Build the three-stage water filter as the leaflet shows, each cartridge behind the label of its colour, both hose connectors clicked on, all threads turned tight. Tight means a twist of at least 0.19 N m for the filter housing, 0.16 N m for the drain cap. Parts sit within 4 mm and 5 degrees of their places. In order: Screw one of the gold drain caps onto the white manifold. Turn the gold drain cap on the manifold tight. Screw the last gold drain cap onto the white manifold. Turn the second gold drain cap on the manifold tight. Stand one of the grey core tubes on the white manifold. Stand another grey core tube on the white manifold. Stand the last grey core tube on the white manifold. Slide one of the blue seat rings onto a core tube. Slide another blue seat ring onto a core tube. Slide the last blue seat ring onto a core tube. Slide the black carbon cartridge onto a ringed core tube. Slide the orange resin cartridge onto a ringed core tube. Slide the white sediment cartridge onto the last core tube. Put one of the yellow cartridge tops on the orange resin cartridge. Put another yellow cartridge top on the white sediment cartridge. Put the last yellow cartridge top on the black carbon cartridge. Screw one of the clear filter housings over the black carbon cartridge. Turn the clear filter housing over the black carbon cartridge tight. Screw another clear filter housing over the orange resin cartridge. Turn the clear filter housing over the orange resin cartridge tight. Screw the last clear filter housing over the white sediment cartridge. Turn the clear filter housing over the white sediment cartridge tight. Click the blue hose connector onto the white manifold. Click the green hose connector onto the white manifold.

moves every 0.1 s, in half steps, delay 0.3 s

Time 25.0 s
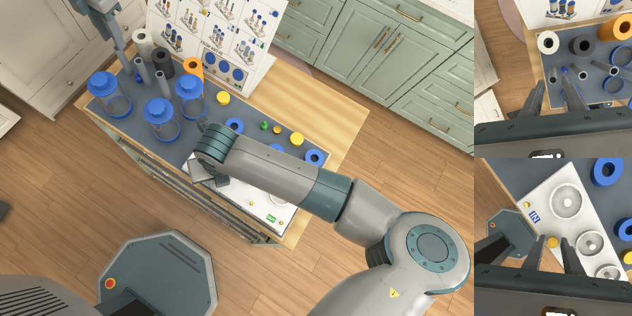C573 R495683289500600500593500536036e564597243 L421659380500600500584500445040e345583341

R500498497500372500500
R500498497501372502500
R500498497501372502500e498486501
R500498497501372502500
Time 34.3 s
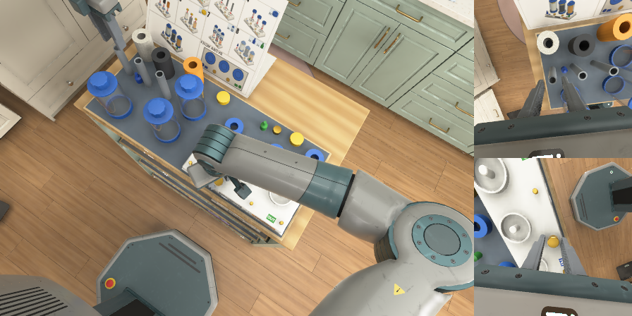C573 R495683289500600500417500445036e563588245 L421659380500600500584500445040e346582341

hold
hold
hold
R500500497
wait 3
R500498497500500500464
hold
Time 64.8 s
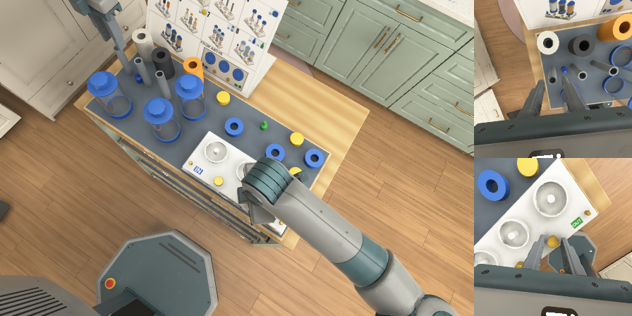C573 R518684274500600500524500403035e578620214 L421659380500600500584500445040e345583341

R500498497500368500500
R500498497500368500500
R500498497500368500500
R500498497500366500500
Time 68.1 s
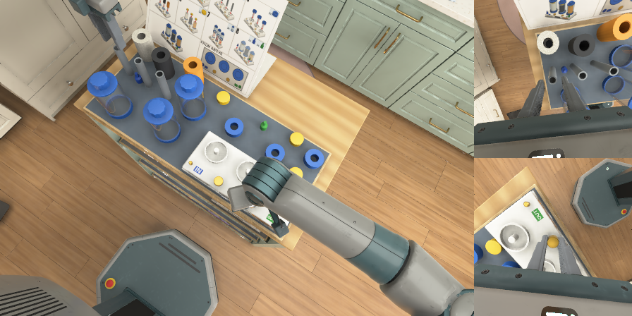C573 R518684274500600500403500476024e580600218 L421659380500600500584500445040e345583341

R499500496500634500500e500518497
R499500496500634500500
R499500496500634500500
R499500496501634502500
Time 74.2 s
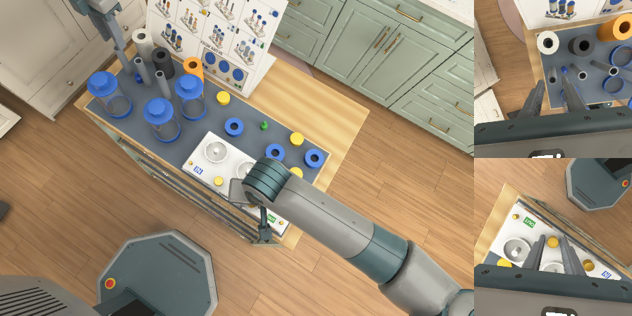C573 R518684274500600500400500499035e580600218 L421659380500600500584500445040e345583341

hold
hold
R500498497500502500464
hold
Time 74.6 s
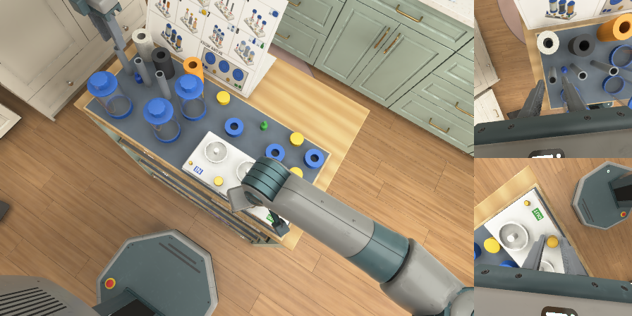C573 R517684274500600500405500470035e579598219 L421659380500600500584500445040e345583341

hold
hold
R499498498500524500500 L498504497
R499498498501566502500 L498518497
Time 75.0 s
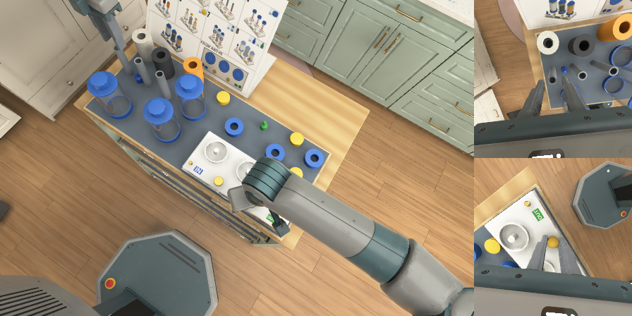C573 R518684274500600500404500471025e579598219 L421659380500600500584500445040e345583341

R499498498501606502500 L498540497
R499498498500628500500 L498560497
R500498497500632500500 L499570498
R500498497500634500500e499516498 L499566498
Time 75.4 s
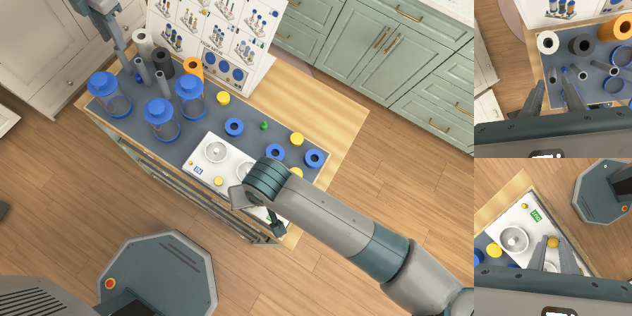C573 R518684274500600500401500485025e579599219 L421660380500600500584500445040e345583341

R500498497500634500500 L500548497
R500498497500634500500
R500498497502634499500 L502506496
R500498497500634500500
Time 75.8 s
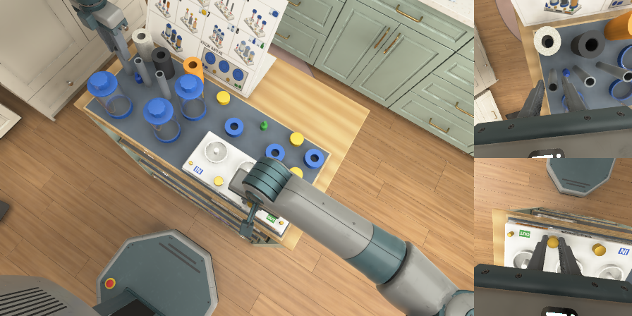C573 R518684274500600500419500559025e580603218 L421672380500600499584500446040e346588341

R500498497500634500500
R500498497500634500500e497516500
R500498497500634500500
R500498497500634500500
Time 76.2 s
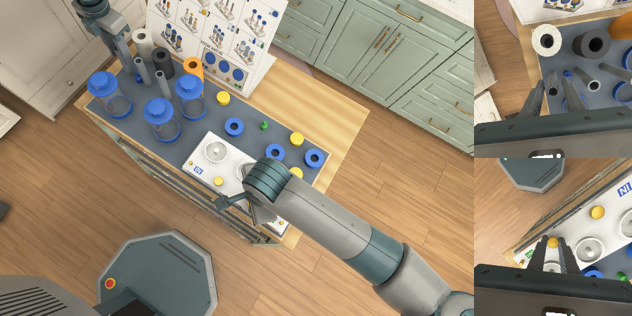C573 R518684274500600500488500599025e580606217 L421675380500600500584500445040e346590341

R500498497500634500500
R499498496500634500500
R499498496500632500500e498520497
R499498496500632500500
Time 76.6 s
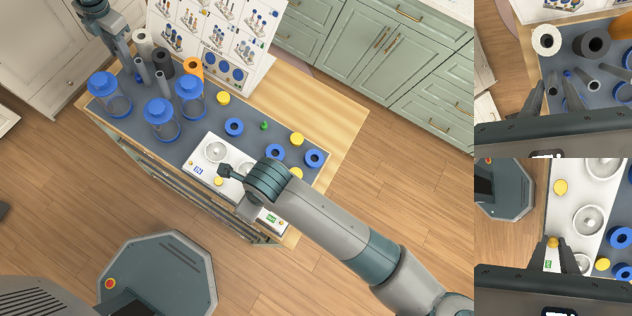C573 R518684274500600500564500577025e579609216 L421675379500600500584500445040e346590341

R499498496500634500500
R499498496500634500500
R499498496500634500500e496520498
R499498496500634500500
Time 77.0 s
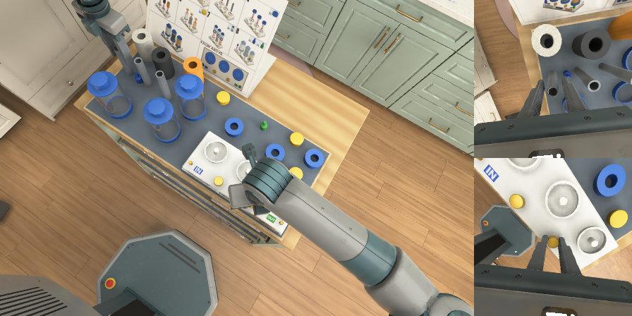C573 R518684274500600500600500507025e579613215 L421675380500600500584500445040e346590342

R499498498500636500500
R500500497500636500500
R500500497500636500500
R500500497501636502500e495524494
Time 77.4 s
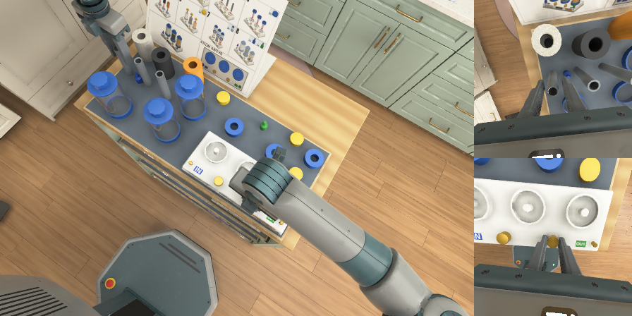C573 R517684274500600500574500433025e578617215 L421675379500600500584500445040e346590342

R500500497500612500500
R500500497500568500500
hold
hold
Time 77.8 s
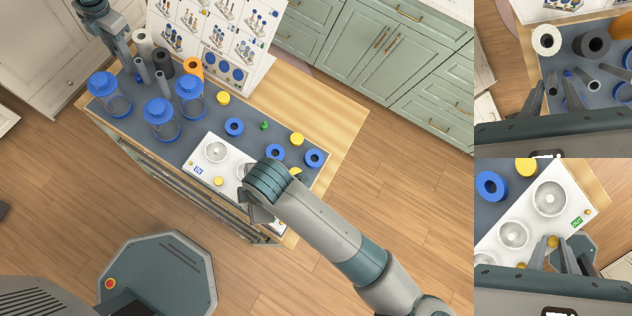C573 R517684274500600500502500400026e577622214 L421675380500600500584500445040e346590342

hold
R500500497500502500515 L500496497500500500460
hold
hold
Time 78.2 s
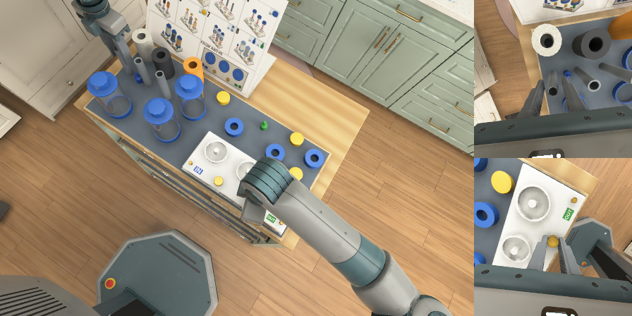C573 R517684274500600500473500404024e577623214 L421675379500600500584500445040e346590342

R500498497
R500494497 L500492497
R504470499502498499500 L500460497
R514444502502492499500 L500420497e502464499
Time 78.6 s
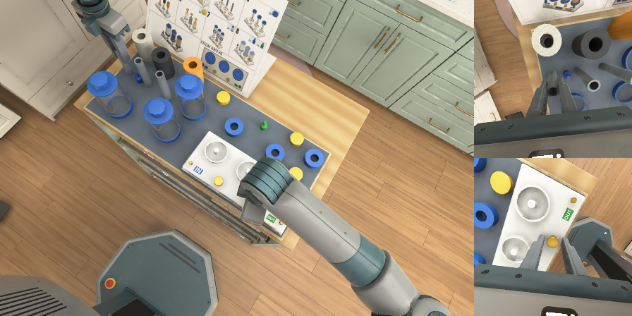C573 R517685274500600500472500404039e577623214 L421675379500600500584500445022e346590342

R541428514500474500500 L504378495e499444496
R570430522500454500500 L509358488501500502500
R599442535500438500500 L527354472
R613456540500428500500 L546362455
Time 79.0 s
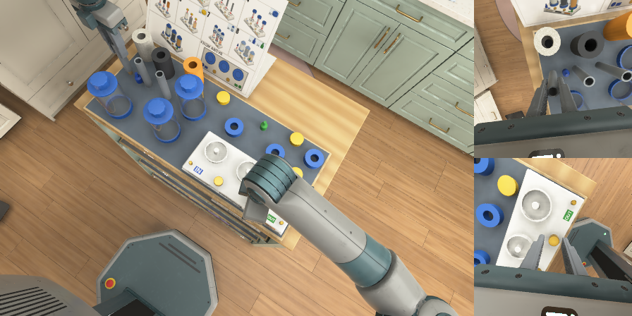C573 R519679275500600500475501403039e578621214 L421667380500600500584500445022e346588341

R621470544500424500500 L572382436
R622478545500422500500 L588404421e566450510
R622482545502422499500 L601430408e576450510
R624488544502420499500 L606450402
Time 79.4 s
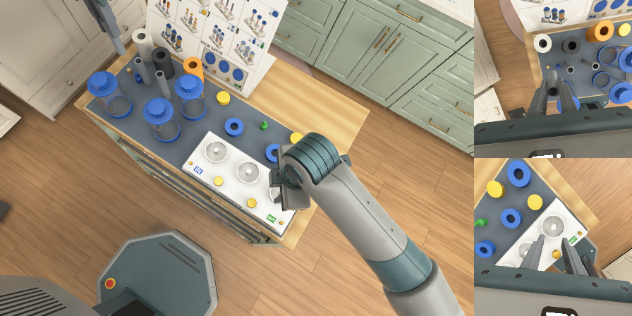C573 R536669281500600500512500401039e581612211 L426643375500600501584500445022e347577341

R624492544502420499500 L610468396
R622494545500420497500 L613480394
R620498545500422497500e493480528 L614494396e608476506
R615500543502426496500 L614504396
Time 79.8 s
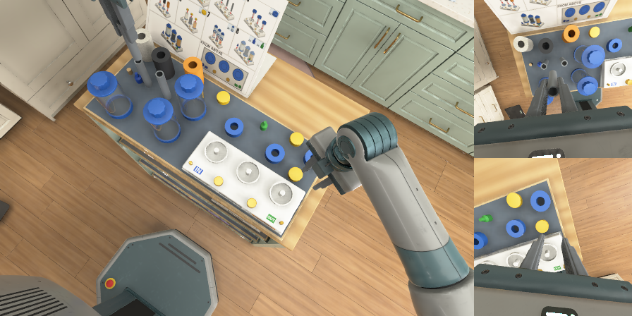C573 R557667290499600500557501418039e583607208 L444631359499600501584501446022e358568342

R601500537503436498500 L614512396
R577500529502448496500 L614518396
R546500518500468497500 L611524395
R520500507500484497500 L611528398e628502483
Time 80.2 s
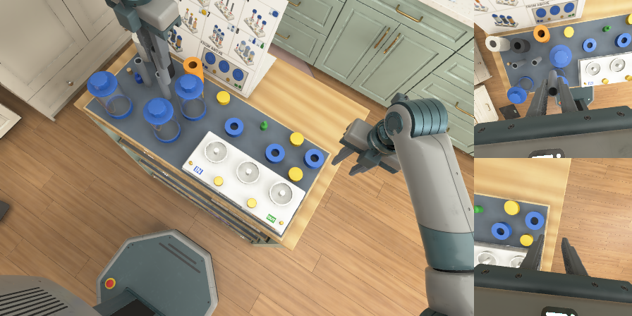C573 R578666298499600500588501452039e582604212 L464630341499600501584501446022e377563343

L609536399e630508476
L608542400e627514472
R497498500 L606548402e627524466
L603554404e625530460
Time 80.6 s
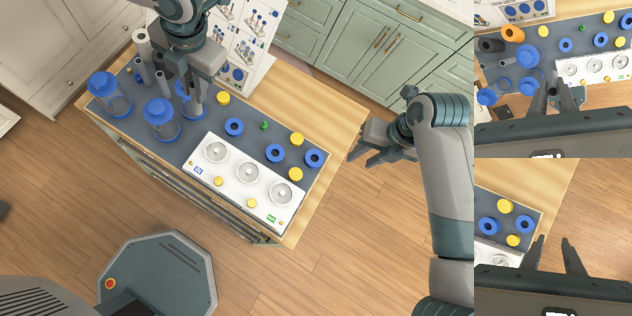C573 R587667301499600500595501469039e581603215 L484635324499600500584501445022e399563342

L598564408e619538458
L588572418
L567572436
L543566457
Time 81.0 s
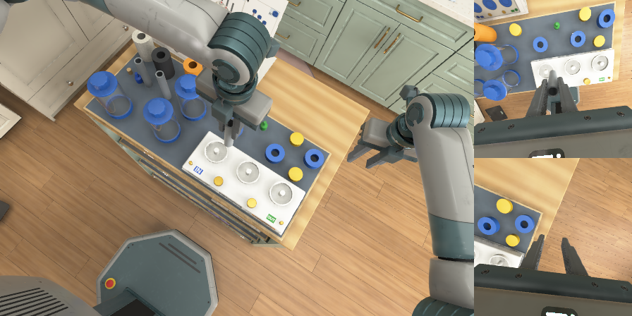C573 R587667301500600500595500469039e581603215 L503643306499600500584501445022e422565336

L520542480
R494496499 L505520494
hold
hold
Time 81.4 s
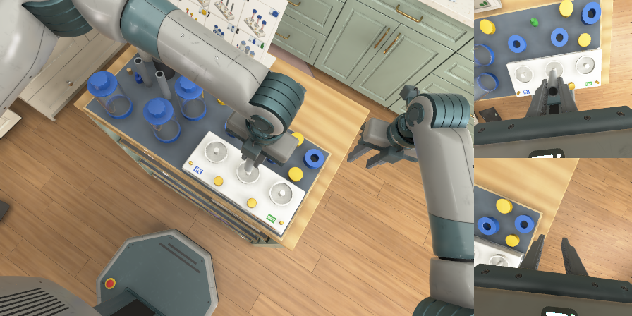C573 R587667301500600500595500469039e581603215 L515656296499600500584501445022e438573329

hold
hold
hold
R496498501 L496498501
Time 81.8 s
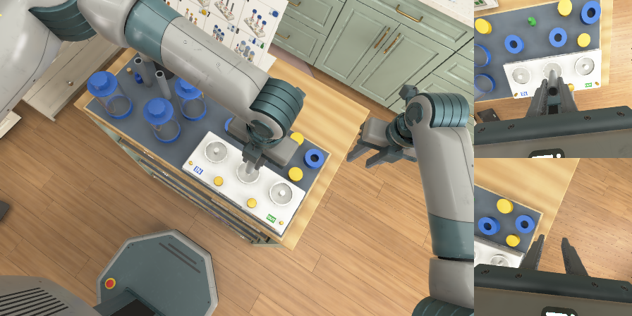C573 R587667301500600500595500469039e581603215 L516657295500600500584500446022e439575329

R494496502 L492498503
R493496500
hold
hold
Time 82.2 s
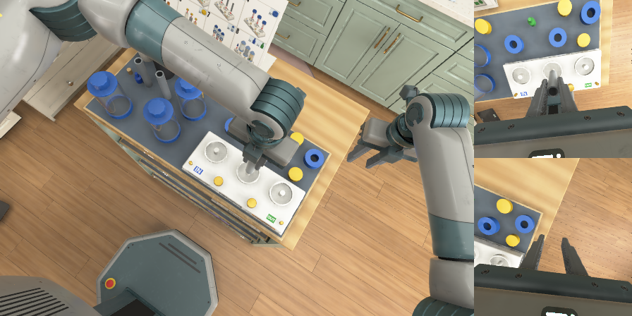C573 R587667301500600500595500469039e581603215 L516658295499600500584501445022e439575329

hold
R497498500 L499506498
L498516497
L496526498
L496528498
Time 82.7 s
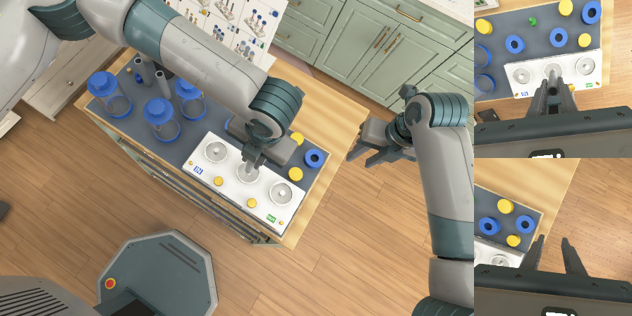C573 R586667301500600500595500469039e581603215 L515658296499600500584501445022e438575329

L497520500
hold
L497500500
hold
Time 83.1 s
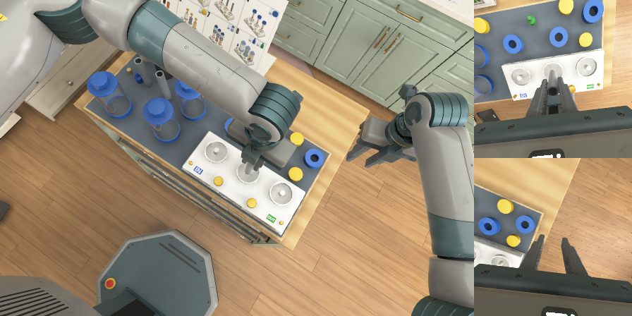C573 R586667301500600500595500469039e581603216 L515661296499600500584501445022e439577329

hold
L497506500
L497516500
L497520500
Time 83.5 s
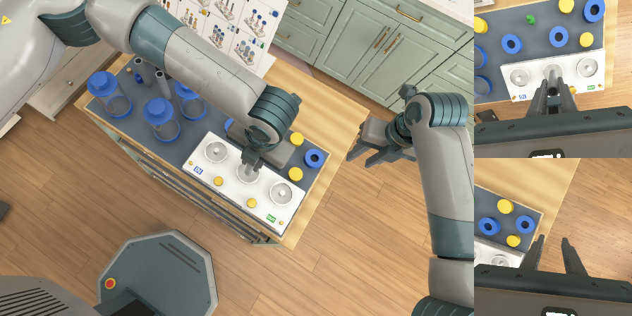C573 R586667301500600500595500469039e581603216 L515663296499600500584500445022e439578329

L497516500
L496508498
L496504498
hold
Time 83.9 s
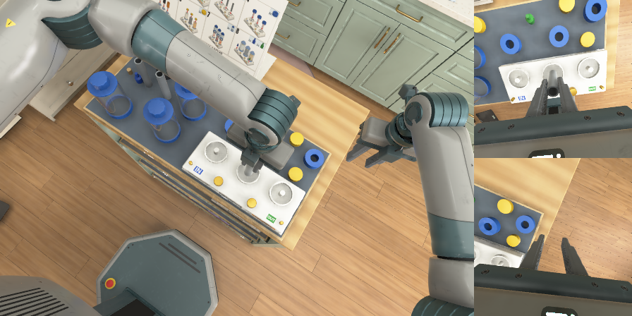C573 R586667301500600500595500469039e581603216 L515665296499600500584501445022e439580329

hold
L497500500500500500518
hold
hold
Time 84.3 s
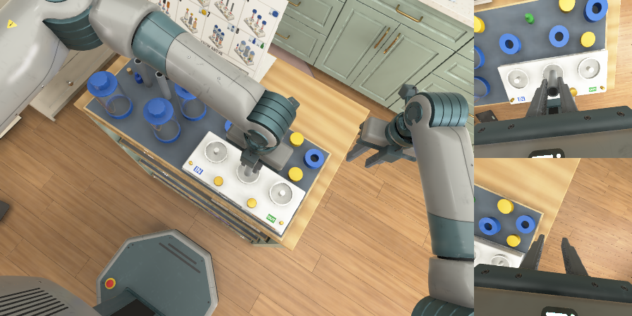C573 R586667301500600500595500469039e581603216 L515666296500600500584500445022e439580329

hold
L496492498
L496462498e496474498
L497426500
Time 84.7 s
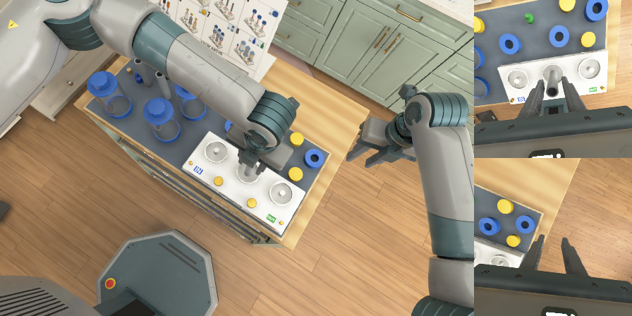C573 R586667301500600500595500469039e581603216 L515666296500600500584501445040e439581329

L494402502
L486398508
L464408532
L439424559
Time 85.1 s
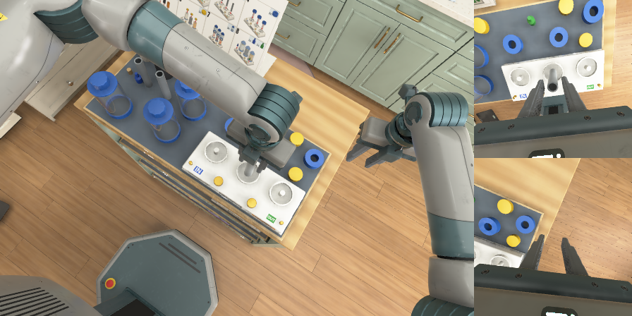C573 R586667301500600500595500469039e581603216 L515659296500600500584500445040e439577329

L415446583e403474544
L401464595e388484548
L393480601e384494546
L393490604e383506541
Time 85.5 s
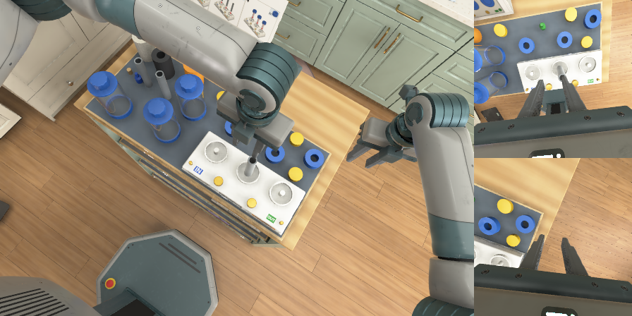C573 R586667301500600500595500469039e581603216 L509644302500600501584500445040e432568331

L393498604e382512537
L391506605e387518530
L392512605e384522526
L392518602e392526520
